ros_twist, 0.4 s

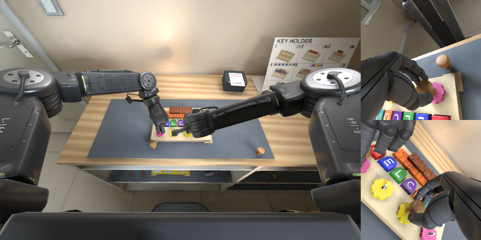R 444 -32 70, 0 0 -100, 99 14 0, 20, tips 14 23 105, 20 56 105, 5 56 105, -9 36 47, -18 35 43. L 445 96 70, 0 0 -100, 87 50 0, 20, tips 13 -23 104, 21 -55 105, 5 -56 105, -9 -36 47, -18 -35 42. Base. Head 0 54. Camera 128 1 571, 59 0 -81, 0 -100 0

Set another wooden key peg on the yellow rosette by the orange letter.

right_twist: {linear: {x: 0.000, y: -0.002, z: -0.001}, angular: {x: 0.01, y: 0.00, z: 0.69}}
right_gripper: {position: 0.022}
right_thumb: {thumb_x: 0.002, thumb_y: -0.030, thumb_z: 0.008}
right_index: {index_x: 0.002, index_y: 0.013, index_z: 0.000}
right_middle: {middle_x: 0.000, middle_y: 0.016, middle_z: 0.004}
right_ring: {ring_x: 0.000, ring_y: 0.000, ring_z: 0.000}
right_little: {little_x: 0.000, little_y: 0.000, little_z: 0.000}
left_twist: {linear: {x: 0.000, y: -0.001, z: 0.001}, angular: {x: 0.02, y: 0.00, z: 0.68}}
left_gripper: {position: 0.023}
left_thumb: {thumb_x: 0.004, thumb_y: 0.035, thumb_z: 0.010}
left_index: {index_x: 0.002, index_y: -0.016, index_z: 0.003}
left_middle: {middle_x: -0.001, middle_y: -0.016, middle_z: 0.005}
left_ring: {ring_x: 0.000, ring_y: 0.000, ring_z: 0.000}
left_little: {little_x: 0.000, little_y: 0.000, little_z: 0.000}
cmd_vel: {linear: {x: 0.000, y: 0.000}, angular: {z: 0.000}}
head: {pan: 0.00, tilt: 0.00}
